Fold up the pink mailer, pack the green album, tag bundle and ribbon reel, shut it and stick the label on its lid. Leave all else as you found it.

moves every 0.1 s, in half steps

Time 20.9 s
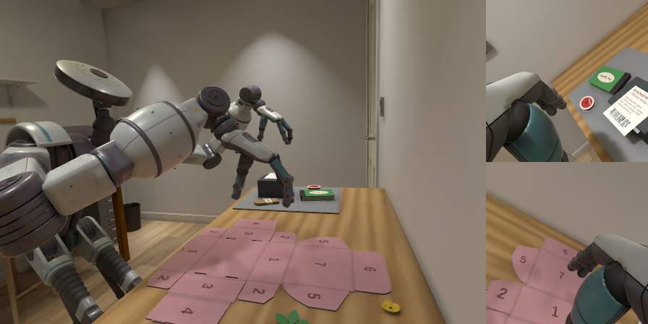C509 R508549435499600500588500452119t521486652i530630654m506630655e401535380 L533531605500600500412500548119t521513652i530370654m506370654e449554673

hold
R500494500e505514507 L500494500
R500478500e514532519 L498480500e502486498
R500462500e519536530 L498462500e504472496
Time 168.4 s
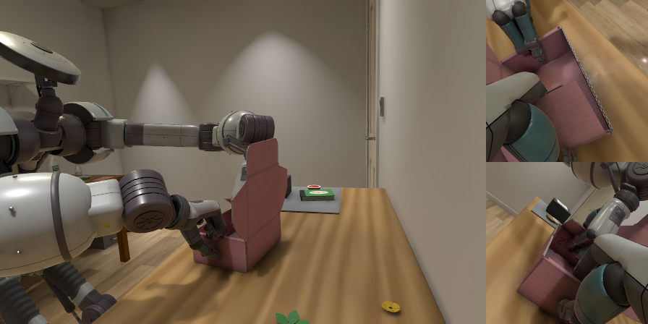C509 R480575418526593524544466583000t522549651i524575654m509557579e355531338 L502571460514592538533460586001t517466653i529446652m507444638e468521564

R505496509470498519500e549448509
R505494507470500519500
R504492504472500515500
R502492502479500512500t500508497
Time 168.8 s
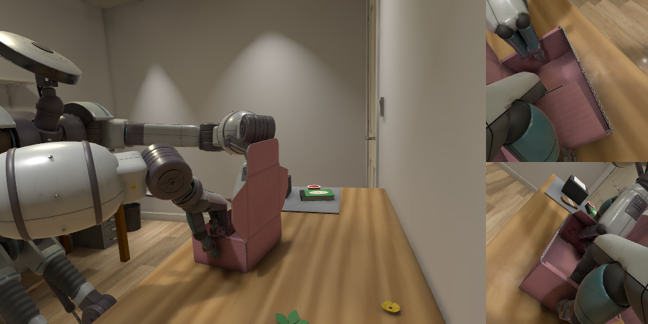C509 R480574418514599503546491588000t522549651i524574654m509556578e365522341 L503571460514592538533460586001t517466653i529446652m507444638e468521564

R500494500487500507500
hold
hold
hold
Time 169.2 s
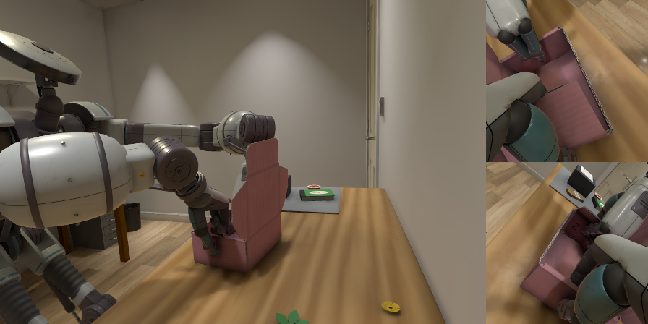C509 R480574418510599495546500589000t522549651i524574654m509556578e367520342 L503571460514592538533460586001t517466653i529446652m507444638e468520564

R500496500t500507498 Lt504482496i500512494m500504499
Lt502492498i500504498m500501499
Lt501500500i501500500m501500500
Lt501500500i500499500m500499500
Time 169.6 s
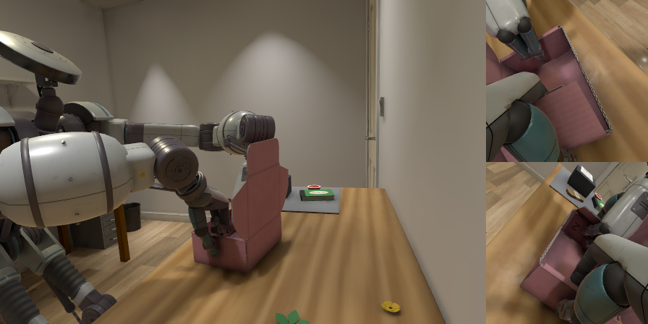C509 R480573418510599495546500589000t522549651i524574654m509556578e367520342 L503571460514591538532459585004t517468653i529444652m508444637e468520564

Li500499500
Lt500500499m500498501
Lt501501499i500496500m500494503
Lt502504500i500490501m501487508
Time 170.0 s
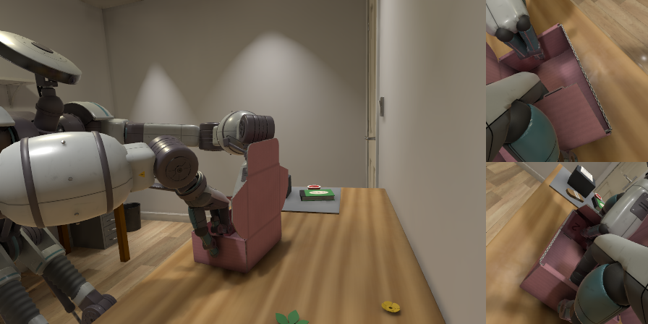C509 R480573418510599495546500589000t522549652i524574654m509556578e367520342 L503572461515591539532458585010t517470652i529441652m507439640e468520564

Lt504507501i501479501m500479511
Lt505511501i501469500m499475511
Rt500509497 L505494509492506503500t504513501i501474501
L514486523481514508500t504512499i500483501m499480504
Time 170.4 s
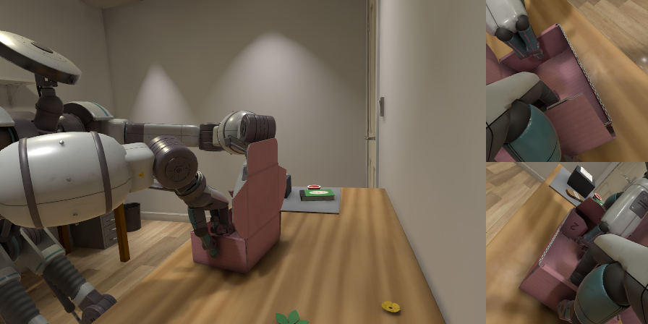C509 R480573418510599495546500589000t522548652i524573654m509556578e367520342 L504571461515592537534460585048t522481653i530412653m507414652e468521565

L519478534475516512500t503512499i500489501m499484503
L519470536473514513500t500509500i500490501m499484502
L519454532470510515500t498507500i500489500m499485500e489506547
L515440528470506515500t498506500i500489500m500486500
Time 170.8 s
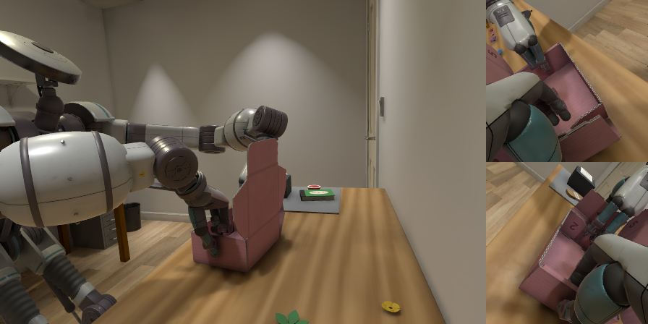C509 R480573418510599495546500589000t522548652i524573654m509556578e367520342 L508563468508599513546485587080t523494653i530396655m506391654e466524575

L515430528470502515500t498508500i500489500m500487500
L515430530470500517500t499508501i500489500m500488500
L519428532470500517500t500509501i500490500m500489500
L519430534470500517500t500508500i500489500m500489500e491500531
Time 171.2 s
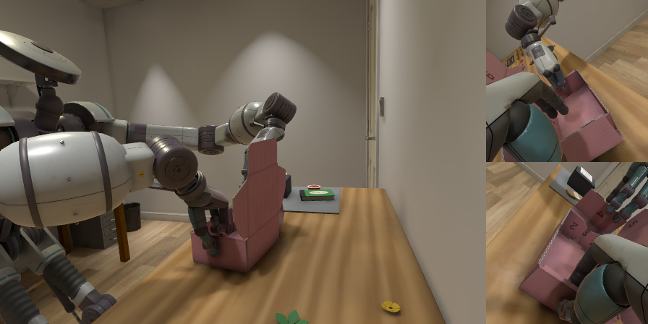C509 R480573418510599495546500589000t522548652i524573654m509556578e367520342 L510547473496599491547510588106t521506654i530382655m506376655e464525583

L514452525479500512500t500510498e496496520
L507480511i500491499e497500508
L500498500500500502500i500494499
hold
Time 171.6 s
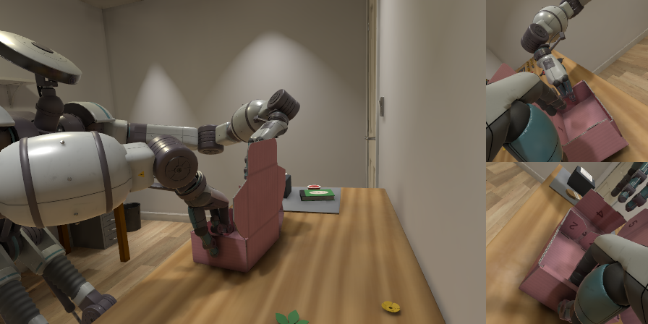C509 R480573418510599495546500589000t522548652i524573654m509556578e367520342 L511543475492598484547518587119t521513652i530371654m506370655e463525586

Li500499500
hold
hold
L498498502
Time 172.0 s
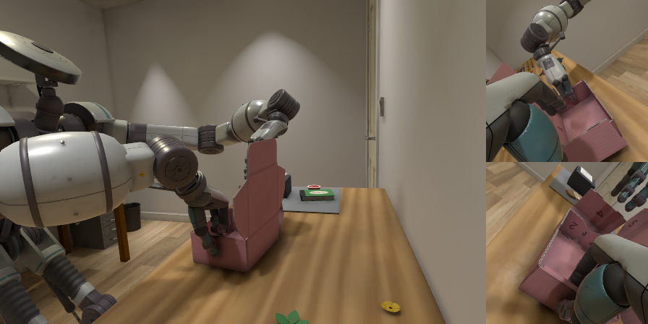C509 R480573418510599495546500589000t522548652i524573654m509556578e367520342 L511543476492598484547518587119t521514652i530372654m506370655e463525586

hold
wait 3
Li498498499m500510500
Li495498499m500542491
Li493498499m502567465
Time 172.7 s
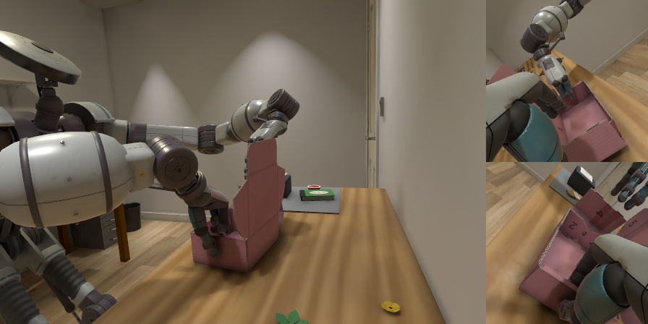C509 R480573418510599495546500589000t522548652i524573654m509556578e367520342 L511543476492598484547517587118t521514652i529373654m506377655e463525586

Li494498499m503559446
Lm504531455
Lm502509477
Lm500503491
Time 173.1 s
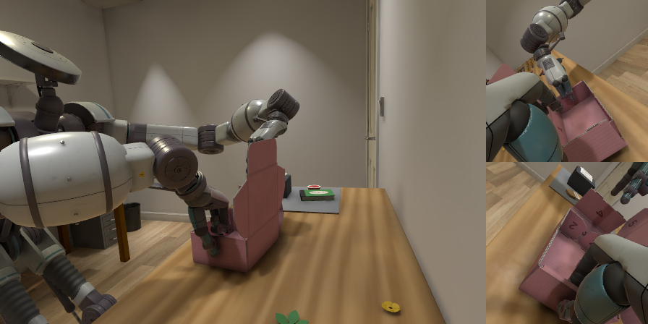C509 R480573418510599495546500589000t522548652i524573654m509556578e367520342 L511543476492598484547517587085t521514652i522372653m508445599e463525586

Lm500500494
hold
hold
Lm500500499
L502500504498500500500t500493502i499503501
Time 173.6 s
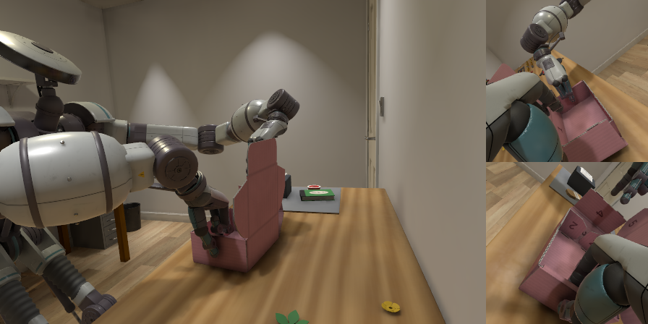C509 R480573418510599495546500589000t522548652i524573654m509556578e367520342 L511543476492598484547517587084t521514652i522373654m508445593e463525586

L503498510494498501500t500489501i499506501
L506498517490496503500t500487501i500509501
L506500521488498503500t500489500i500509500
L506502521488498503500t500490500i500506499
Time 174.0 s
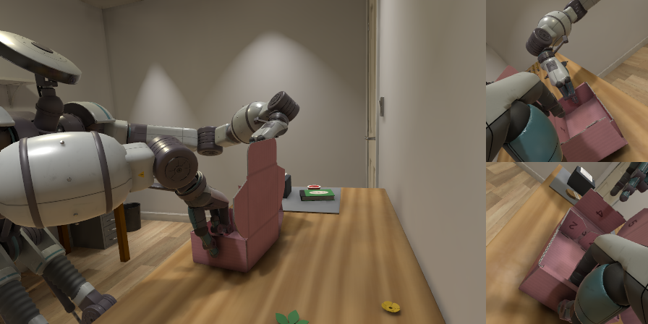C509 R480573418510599495546500589000t521548652i524573654m509556578e367520342 L512542478491597479545523586066t521501653i521384657m508446593e461527589

Rt501510496i502489497 L506500519490498501500t500490500i500503498
L506500519490498501500t500489500i500504499
L504500518488498503500t500489500i500507500
L506502521488498503500t500490500i500509500
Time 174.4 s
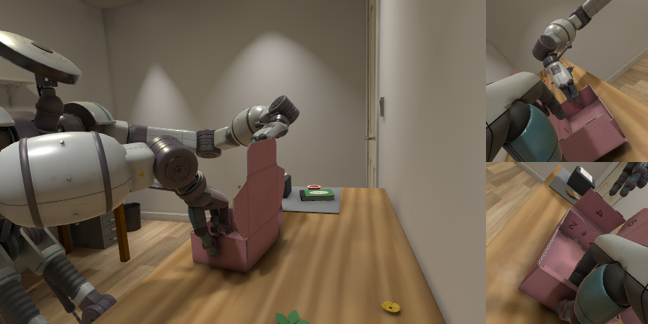C509 R480573418510599495546499589000t522548651i524573654m509556578e367520342 L513542482491595471544530585051t521489653i521390655m508446593e459530594

L506502521490498503500t500491500i500510500
L506502519490498501500t500491500i500510500
L504502518488496501500t500492500i500510500
L504504518488496503500t500492500i501511500e488510523
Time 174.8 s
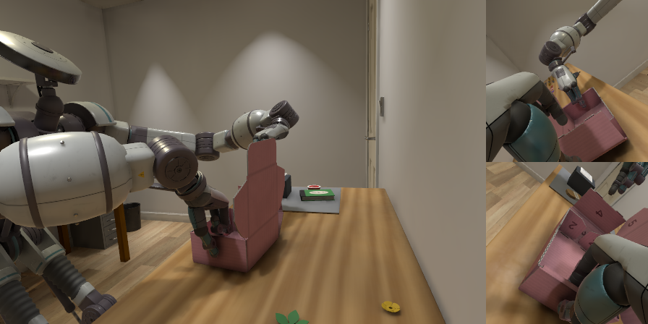C509 R480573418510599495546499589000t522548651i524573654m509556578e367520342 L515542486490592462541539582031t521476653i521404655m508446593e456534598

L504506518490498503500t500491500i501511500
L504510517490498503500t500491500i501511500
L505516515488498503500t500490500i501511500
L503520510488500503500t500496500i500506500
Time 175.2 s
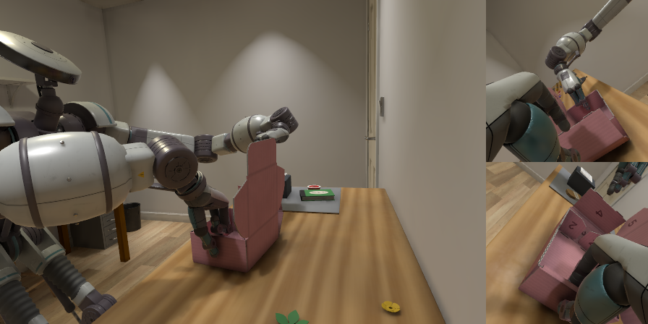C509 R480573418510599495546499589000t522548651i524573654m509556578e367520342 L515544489489588454539547579013t521465654i523418655m508446593e454537602

L501526506489500505500t500496500i501506500
L502530504489500505500t500498499i500504499
L502534502489500505500t501491497i502510497m500500498
L502536502491500505500t500498500i500501500m500500499
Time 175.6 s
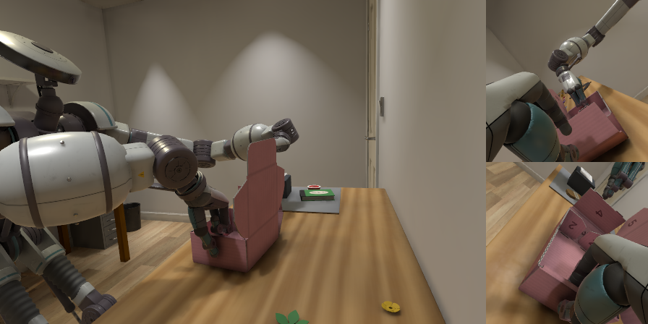C509 R480573418510599495546499589000t522548651i524573654m509556578e367520342 L516550490486584447537554575004t522460653i524425654m509446593e452543603

L502534502492500503500t500496499i500504499m500500499
L500534502492500503500t500491498i501509498m500500496e492520503
L500536502491500505500t500502501i500497501m500500501e492520501
L502538502491500505500e490524499
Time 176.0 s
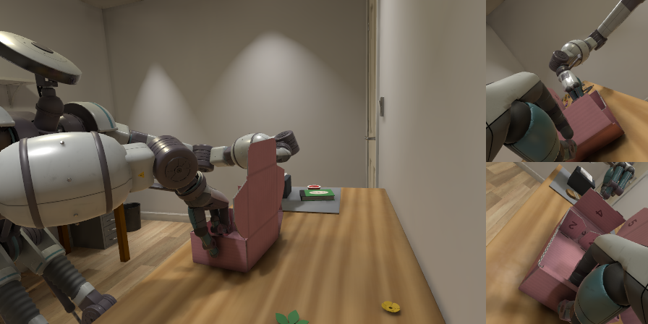C509 R480573418510599495546499589000t522548651i524573654m509556578e367520342 L516558490483580442535560572000t522454651i525431653m509446590e450548603

L500536500491500505500i499492502
L500532500494500503500
L500516500496500502500
hold
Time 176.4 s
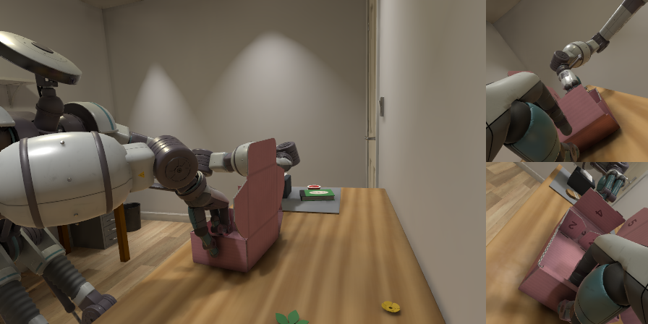C509 R480573418510599495546500589000t522548651i524573654m509556578e367520341 L516564490481576438534564569005t522460653i524424655m509446593e448552602

hold
hold
hold
L491518487
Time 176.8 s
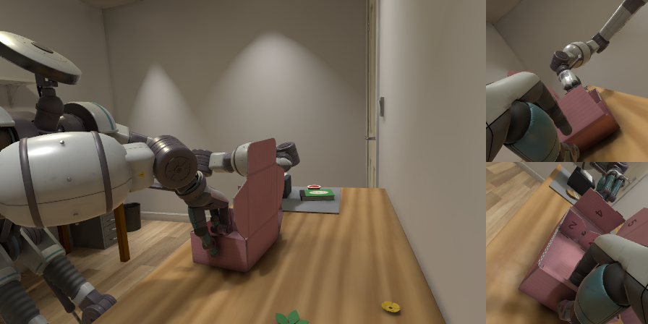C509 R480573418510599495546499589000t522548651i524573654m509556578e367520342 L516564490481576438534564569005t522460653i524424655m509446593e448552602

L483532472500498500500
L476522459
L474506453e501506492
L473500447e505502488
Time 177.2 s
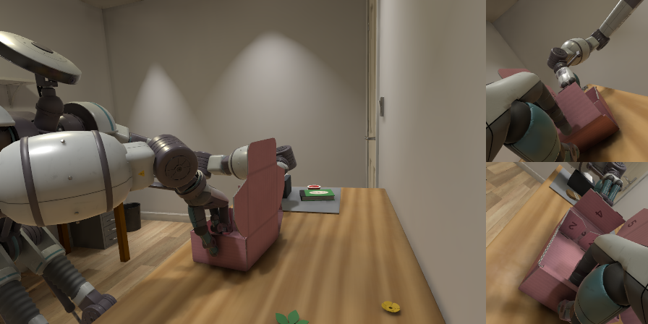C509 R480573419510599495546500589000t522548651i524573654m509556578e368520342 L512566485483576437533564569005t522460653i524424655m509446593e447555601

L477492448
L481486452
L482486460
L481490464i499499500
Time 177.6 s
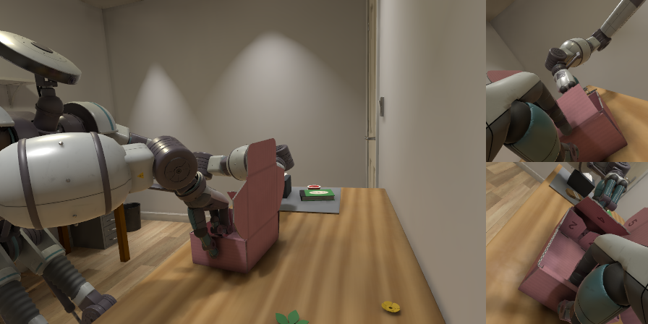C509 R480573418510599495546499589000t522548651i525572654m509556578e367520341 L507564473482576438533564569005t522460653i524424655m509446593e449555597

L483494468
L487498471e505498492
L489500473i499497501
Ri501492497 L488504475504500496500i499493502
